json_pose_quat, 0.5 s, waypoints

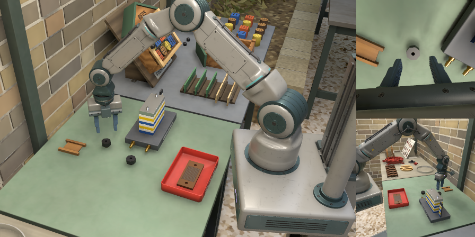R 605 -181 82, 0 0 -100, -96 -29 0, 50. Base. Camera 339 897 944, 1 -80 -60, -100 -5 5
{"arm": {"position": [0.605, -0.181, 0.082], "rotation": [0.001, 0.804, -0.595, -0.001], "gripper": 0.050}, "base": [0.000, 0.000, 0.000]}

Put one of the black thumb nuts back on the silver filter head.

{"arm": {"position": [0.609, -0.177, 0.019], "rotation": [-0.002, 0.814, -0.580, -0.002]}}
